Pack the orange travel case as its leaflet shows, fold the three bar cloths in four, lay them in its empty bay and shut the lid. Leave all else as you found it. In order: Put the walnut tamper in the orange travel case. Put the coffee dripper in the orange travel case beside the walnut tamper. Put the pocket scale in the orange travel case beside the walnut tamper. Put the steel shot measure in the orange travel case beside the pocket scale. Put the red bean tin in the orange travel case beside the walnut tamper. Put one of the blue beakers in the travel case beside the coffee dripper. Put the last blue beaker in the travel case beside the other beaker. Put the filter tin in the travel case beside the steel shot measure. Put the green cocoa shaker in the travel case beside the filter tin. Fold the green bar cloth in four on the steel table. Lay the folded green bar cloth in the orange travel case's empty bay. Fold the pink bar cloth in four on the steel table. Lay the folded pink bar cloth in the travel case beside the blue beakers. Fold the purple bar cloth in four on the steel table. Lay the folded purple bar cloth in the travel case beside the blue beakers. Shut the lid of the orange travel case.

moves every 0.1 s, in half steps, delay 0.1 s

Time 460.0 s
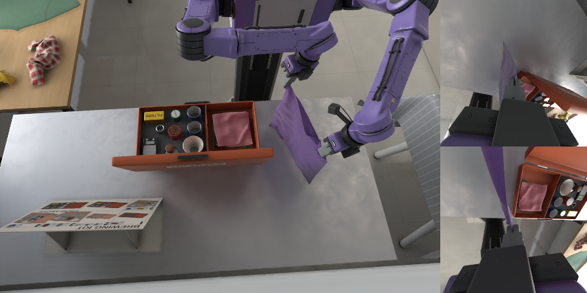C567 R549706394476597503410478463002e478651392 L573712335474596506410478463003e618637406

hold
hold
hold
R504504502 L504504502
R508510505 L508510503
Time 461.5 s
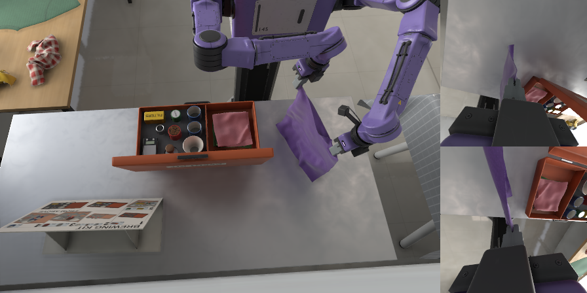C567 R563718401482598506409485462002e490660389 L588724341480598508409485462003e625636408

R543540517500500494500 L543540517502500494500e516506501
R543540517502500494500 L543542517502500494500
R543542517503500492500 L543542517502500494500
R543542517 L543542517502500494500
R543542517502500494500e530542498 L543542517502500494500
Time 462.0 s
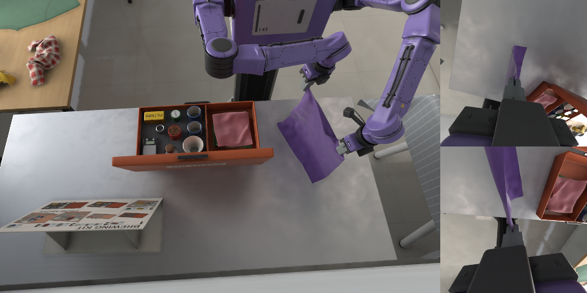C567 R572726404485599507408489462002e497667388 L597732344484598510408489462003e629638408

R541542517502500494500 L541542517503500492500
R541542517503500492500 L543542515
R541542517 L541542515500500494500
R541542517500500494500 L541542515500500494500
R543542517500500494500 L541542517500500494500
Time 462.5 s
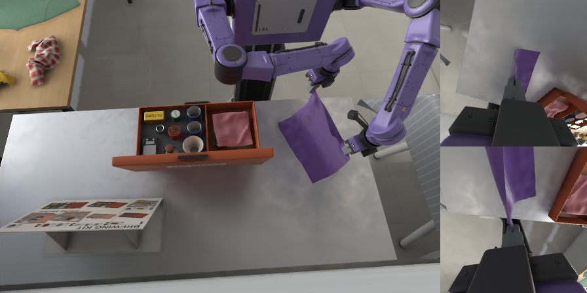C567 R581735408489599509408493462002e504674389 L605741348488599512408493462003e631639408

R541542517503500492500e530540506 L541544517502500494500e506506500
R541542517e527542508 L541544517502500494500e514518497
R541542517503502492500e529544510 L541544515502500494500
R539542515 L539542515502500494500
R537538515500500494500 L537538515502500494500
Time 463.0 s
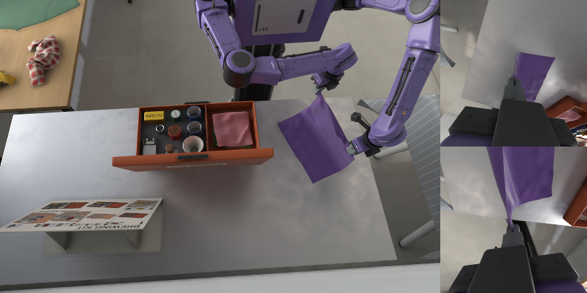C567 R589744411493599510408497462002e511682391 L614750351492599513408497462003e634643407

R531534512500500494500 L531534512
R523526510 L525526510500500496500
R517520507 L517520507
L510510505
hold
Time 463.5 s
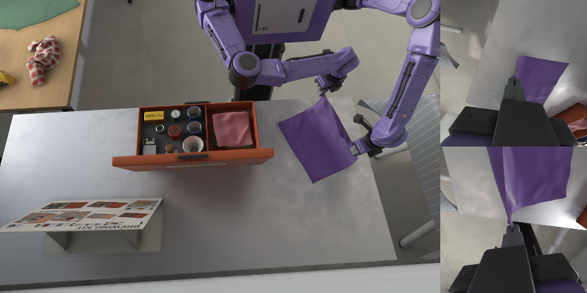C567 R594749413495599510408500462002e514686393 L619756353494599514407500462003e635645406

hold
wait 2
R500500500
R498500498502500498500 L498500498
R494500496 L494500496500500498500
R489502491 L491500491500500496500
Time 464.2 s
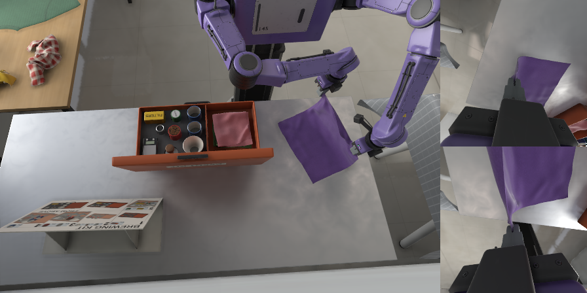C567 R594750413496599511408501462002e514686393 L619756353494599514407500462003e635645406

R481504487502500496500 L485500489498500494500
R473506484e465514489 L479500484498500494500
R467508479502500494500 L473502482497500492500
R464512477503500492500 L467504479497500492500
R460514477503500492500 L465508481497500490500
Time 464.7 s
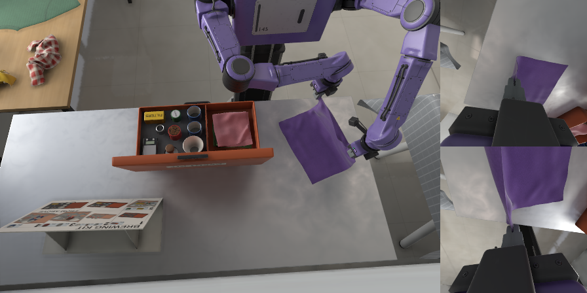C567 R589751410499599513408504462002e507688390 L615756350499599513408504462003e629645404

R459518481503500492500 L463512483497500490500
R459520483503500492500e442524494 L465516485499500490500
R461524485505500490500e440532497 L465518487499500488500
R463526485505500490500e440532499 L467520487499500488500
R463530485505500488500e442534504 L467524489499500488500
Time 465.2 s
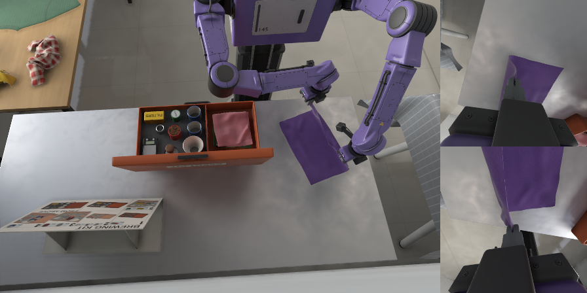C567 R581755406506599515408511462002e495693389 L608759347507599512408511462003e620648400

R465532487505500488500e443532506 L469526488499500488500
R467532487505500488500e443532508 L471528490499502488500
R469534488505500488500e447534510 L473528490499502486500
R469534488505500488500e445536514 L473530492499502486500
R471536490505500488500 L475530492499500486500
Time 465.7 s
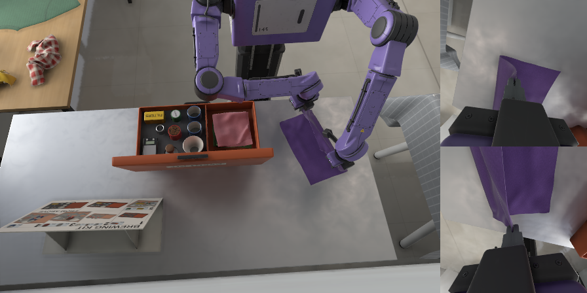C567 R574762403513597519409520463002e483700390 L602765344516598512409519463003e610654397

R473536490503500488500 L475530490499500488500
R473538490503500486500 L475532490499502488500
R473538488503500486500 L475532490499502488500
R471536488505500484500 L473532492499502488500
R471532490503500486500 L473528492497502488500
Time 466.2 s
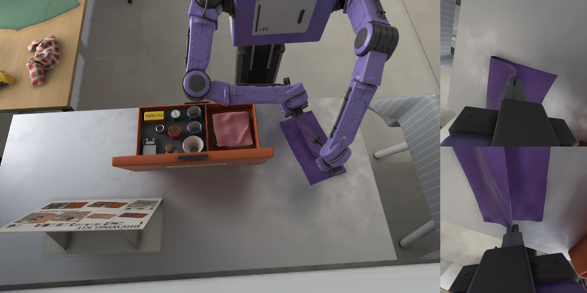C567 R569769400522595522412529463002e473706394 L597771342525596511411527463003e602662395

R473528490503502486500e454528527 L477524492497502490500
R477522492501502488500 L481518492497502492500
R483516493503502490500 L484514495498500494500
R488510495
L494504498
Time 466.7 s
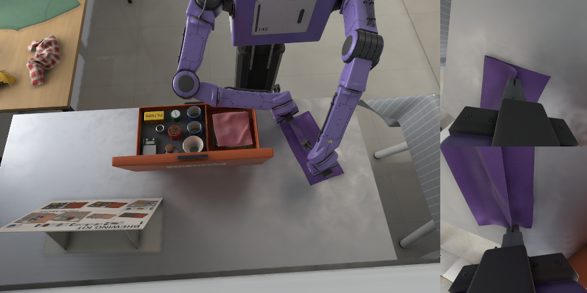C567 R564774398530592523414537465002e465710398 L592775341530595510412532464003e596668395

L498500498500500498500
hold
hold
hold
R500500500500500500518 L500500500500500500518
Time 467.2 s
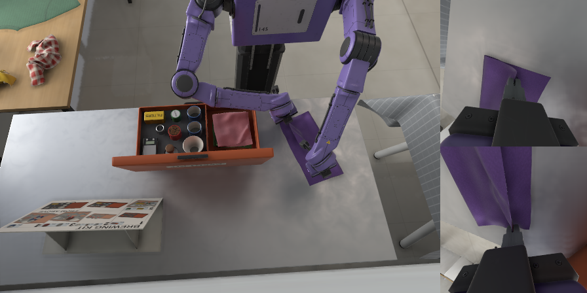C567 R564774398530592523414537465002e465710398 L592775340531595510413533464003e596668395

hold
hold
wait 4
R498500500 L498500500
R496500500 L494500498
R490500497 L488500495
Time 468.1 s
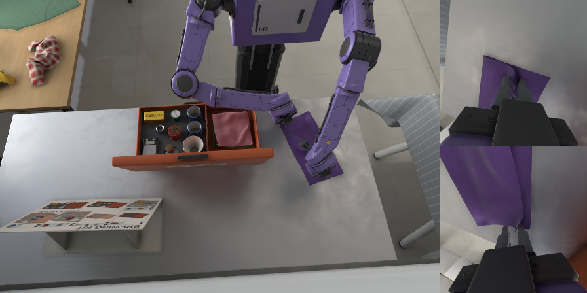C567 R564774398530592523414537465020e465710398 L592775340531595510413532464021e595669395

R486500495 L482498495
R481500492 L477498492
R477500492 L473498490
R475500490 L471500488
R475500490e477502510 L469500490
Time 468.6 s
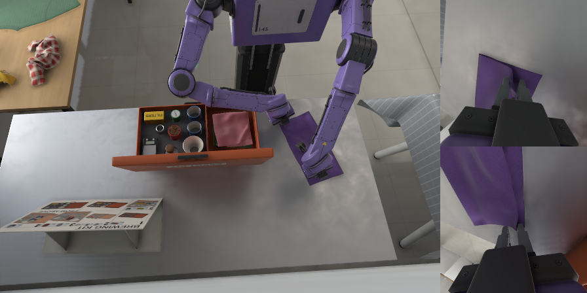C567 R560774397530592523414537465020e462709399 L587775338531595510413533464021e593672395

R475498490e479500508 L471500490e494524500
R477496490 L471496490e500522500
R477494490498500502500 L475494490500500502500
R481490491496500502500 L477488490498500504500
R483484493494500504500 L481484492
